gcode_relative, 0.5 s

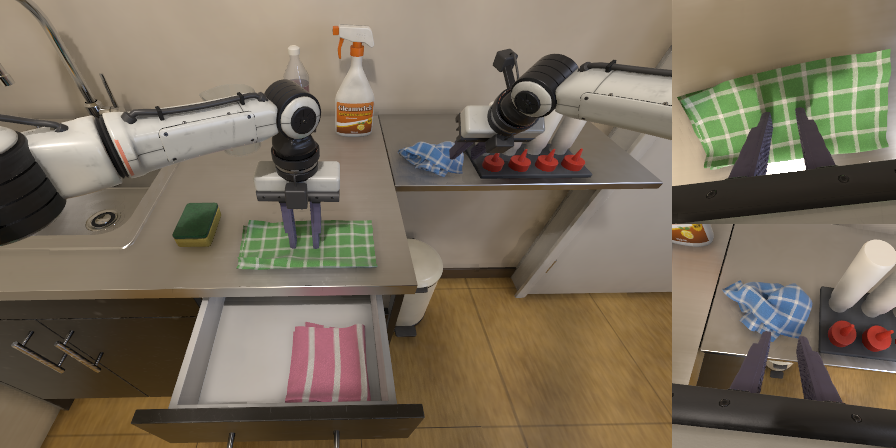R 728 -278 997, 61 0 -79, 0 -100 0, 35. L 539 60 926, 0 1 -100, 0 -100 -1, 32. Base. Head 0 46. Camera 151 0 1370, 70 0 -72, 0 -100 0

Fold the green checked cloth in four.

T2 G91 G1 X0.0 Y-0.3 Z-6.1 A0.0 B0.0 C0.0 S25.6
